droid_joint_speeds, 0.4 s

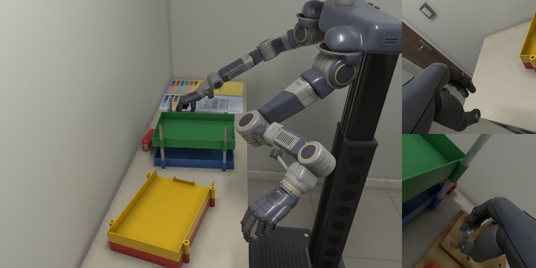R joints 55 60 -107 64 48 -15 24, 616 -283 71, 20 5 -98, 96 20 20, 16, tips 15 31 124, 24 61 126, 6 62 125, -10 40 66, -21 39 59. L joints 19 51 84 101 -6 -90 -74, 304 599 222, 14 10 -99, -81 -57 -17, 28, tips 15 -25 124, 24 -68 125, 6 -69 125, -10 -40 66, -22 -39 60. Torso joints 754. Base. Camera 383 1202 868, 9 -85 -52, -99 -10 0

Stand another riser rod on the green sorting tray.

[-0.04, -0.08, -0.01, -0.14, 0.00, 0.11, -0.04, 0.97, 0.000, 0.013, 0.000, 0.000, -0.019, -0.002, 0.000, -0.015, 0.000, 0.000, 0.000, 0.000, 0.000, 0.000, 0.000, 0.00, 0.00, 0.00, 0.00, 0.00, 0.00, 0.00, 0.71, 0.000, 0.000, 0.000, 0.000, 0.000, 0.000, 0.000, 0.000, 0.000, 0.000, 0.000, 0.000, 0.000, 0.000, 0.000, 0.000, 0.000, 0.000, 0.000]
